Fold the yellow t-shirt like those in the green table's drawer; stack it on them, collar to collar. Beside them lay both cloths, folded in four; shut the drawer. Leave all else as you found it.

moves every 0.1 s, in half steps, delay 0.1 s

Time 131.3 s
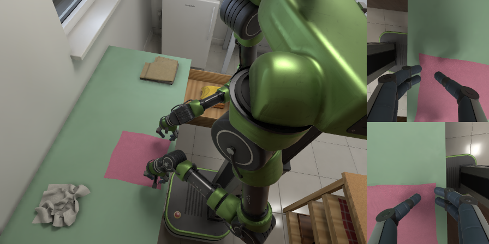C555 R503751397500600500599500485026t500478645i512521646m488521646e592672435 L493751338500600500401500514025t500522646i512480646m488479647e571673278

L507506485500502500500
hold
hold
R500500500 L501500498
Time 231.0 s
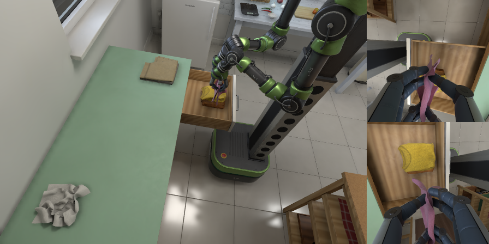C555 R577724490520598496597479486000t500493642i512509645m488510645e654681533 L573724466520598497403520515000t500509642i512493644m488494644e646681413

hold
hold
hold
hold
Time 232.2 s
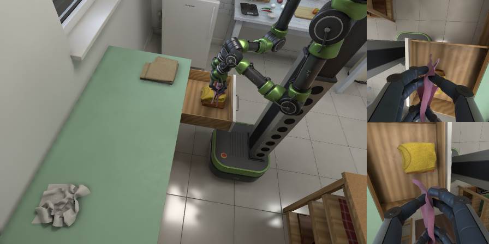C555 R576730489520598497597479486000t500493642i512509645m488509645e655687533 L573730466520598497403521515000t500509642i512493644m488494644e646686413

R502566501e502558501 L501566498e501556498
R502560501e502558501 L501558498e500556500
R503554500e500556500 L501554498e500556500
R503550500e500556500 L503550500e500556500
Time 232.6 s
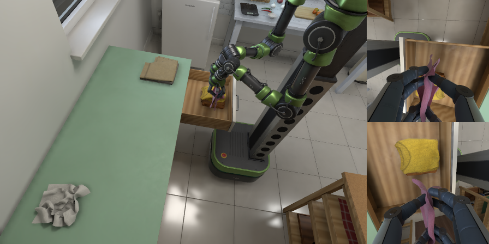C555 R576740489520598497597479486000t500493642i512509645m488509645e655696533 L573740466520598497403521515000t500509642i512493644m488494644e646695413

R503542500e498556499 L503542500e499556502
R502528501e498542499 L503528500e499542502
L500512500
hold
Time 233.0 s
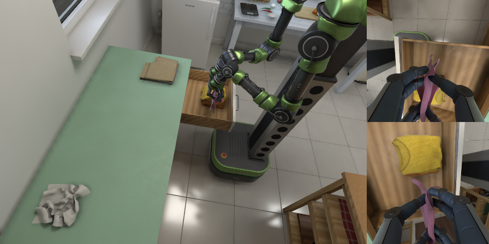C555 R576746489520598497597479486000t500493642i512509645m488509645e654703533 L573746466520598497403521515000t500509642i512493644m488494644e646702413

hold
hold
hold
hold
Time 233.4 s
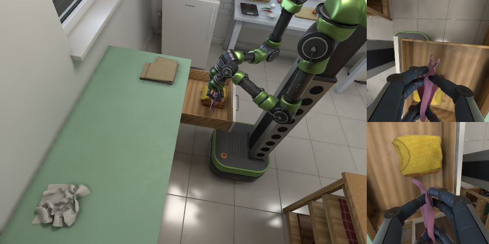C555 R576746489520598497597479486000t500493642i512509645m488509645e654703533 L573746466520598497403521515000t500509642i512493644m488494644e646702413

hold
hold
hold
R503500500 L504500498
R507504498500500497500 L508504496500500497500
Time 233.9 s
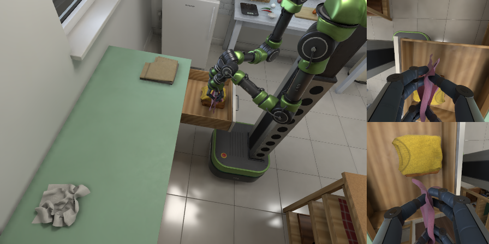C555 R576746489520598497597479486000t500493642i512509645m488509645e654703533 L573746466520598497403521515000t500509642i512493644m488494644e646702413

R515510494498500493500 L513510493500500493500
R523518490498500486500 L523520487498500486500
R529526485498500483500 L528528484498500483500
R531532483497500480500i500489495 L532532482496500479500
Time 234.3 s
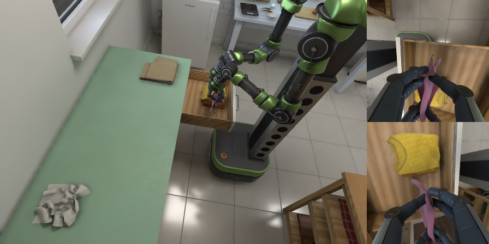C555 R579748488526596496596474486000t500493642i512509645m488509645e654703533 L576748464526596496405526514000t500509642i512493644m488494644e647702413

R531536483497500478500 L530536480496500479500
R529538485497500478500 L529538482497500478500
R527540485497500478500 L525540484497498478500
R523542490499500479500 L523542487496498479500
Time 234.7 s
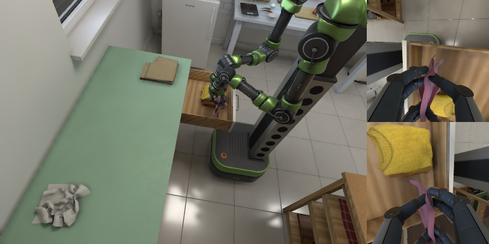C555 R584754485537593495592462487000t500494642i512509645m488510645e652703532 L580754461537593495408538514000t500509642i512493644m488494644e647702414

R519544492497500480500 L517544491497500480500
R512550497498502483500 L510550493497500485500
R507556498497502488500 L505554496499500489500
R504560501499500492500 L501558498499500492500
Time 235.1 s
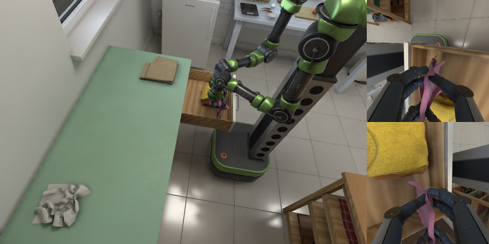C555 R586762484546588493588453487000t500494642i512509645m488510645e649703530 L583762460546588493412547513000t500509642i512493645m488494644e645702415

R500560503499500494500 L500558500499500494500
R492550504 L493550500
R482538504 L483540502
R468528506 L466528504
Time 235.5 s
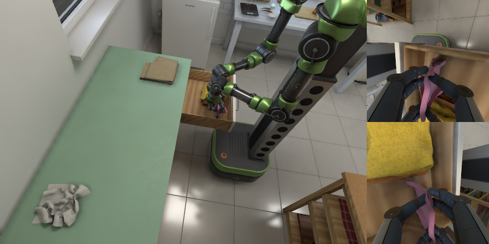C555 R585770484549587493586451487000t500494642i512509645m488510645e647703529 L582770460549587493414549513000t500509642i512493645m488494644e643703417

R457520507500500503500 L455522506500500503500
R447516510501500506500 L444516507501500506500
R440514512501500506500 L440514509
R439514511501500506500 L438514508501500506500
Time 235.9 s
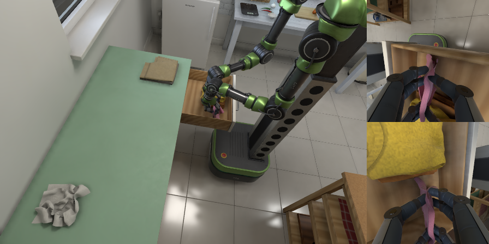C555 R577773485547588493587452487000t500494642i512509645m488510645e642703526 L574773461548588493413548513000t500509642i512493645m488494644e637703421

R439516511501500506500 L438516508500500507500
R441518511500500510500 L440518506501500511500
R444522510500500513500 L443522509502500514500
R447526510502500517500 L447524507503500515500
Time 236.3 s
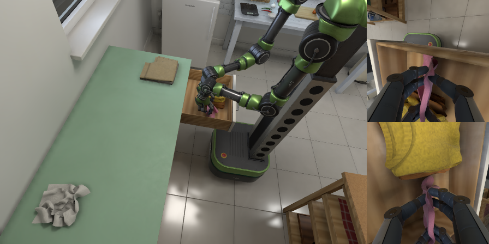C555 R568776486544590493589456487000t500494642i512509645m488510645e636702524 L564777463544590494411545513000t500509642i512493645m488494644e631703424

R450528509502500517500 L448526508502500517500
R453530509504500518500 L452528506502500517500
R455530509502500517500 L452530506501500518500
R457528507503500520500 L455528506503500520500
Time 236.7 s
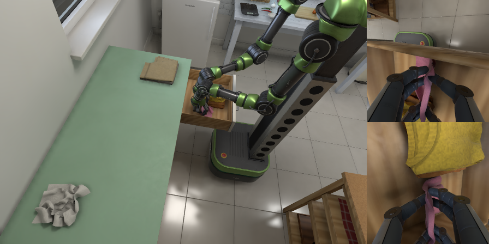C555 R560781488536593495592464487000t500494642i512509645m488510645e632701523 L556781464537593495408537513000t500509642i512493645m488494644e627703426

R460526507504500521500 L458528506503500522500
R464524508504500521500 L465524506503500522500
R472522506503500520500 L469520504503500520500
R478516506502500517500 L476516505502500517500
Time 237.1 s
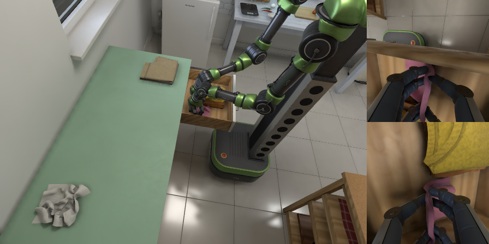C555 R553785489526596496595474486000t500493642i512509645m488509645e631701522 L550786465526596496405527514000t500509642i512493645m488494644e626703426

R484512505500500513500 L483512502503500512500
R490508503501500508500 L489508501501500508500
hold
hold
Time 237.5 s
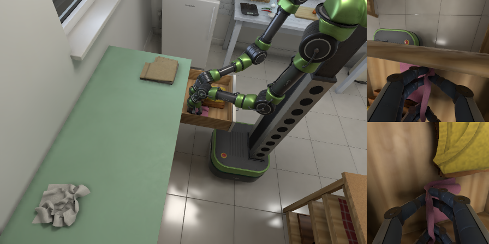C555 R551787489521598497597479486000t500493642i512509645m488509645e631701522 L548787465521598497403522514000t500509642i512493645m488494644e626703426

hold
hold
R499502502500500503500 L497500500501500506500
R495504504501500508500 L492502501501500508500
R489510504502500514500 L486508502502500514500
